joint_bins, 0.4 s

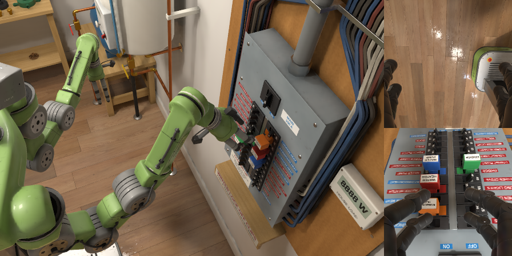R joints -6 40 79 34 117 145 35, 655 -158 1330, 67 -1 -74, 2 100 0, 43, tips 18 -30 147, 18 29 147, -18 30 147, -18 -30 147. L joints 48 -10 93 35 75 -164 116, 368 519 986, 0 0 -100, 0 -100 0, 126, tips 18 74 147, 18 -74 147, -18 -74 147, -18 74 147. Torso joints 690. Base. Camera 239 -660 2154, 28 55 -79, 91 -42 3

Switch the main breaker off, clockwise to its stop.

118 164 102 138 136 106 145 88 128 128 128 128 128 128 128 128 128 128 128 128 128 128 128 128 128 128 128 255 128 128 128 128 128 128 128 128 128 128 128 128 128 128 128 128
